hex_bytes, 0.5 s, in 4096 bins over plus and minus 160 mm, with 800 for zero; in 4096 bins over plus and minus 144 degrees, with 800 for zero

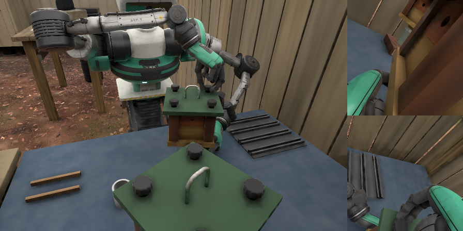R 111 259 614, 1 100 0, 94 -1 -33, 16, tips 10 30 124, 24 61 125, 6 60 125, -10 42 56, -22 42 51. L 64 455 565, -92 30 -27, -28 0 96, 78, tips 15 2 124, 24 -91 126, 6 -91 126, -10 -43 56, -22 -42 51. Base. Camera 513, 0 51 86, 100 0 0

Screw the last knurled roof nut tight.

8037FC7FD800800764CBA73968D8878298C084480E8BC84E80C7FB7FB8008008008008008008008008002487CD9EE8178156FB80B80C70781B800800800800800800800800800
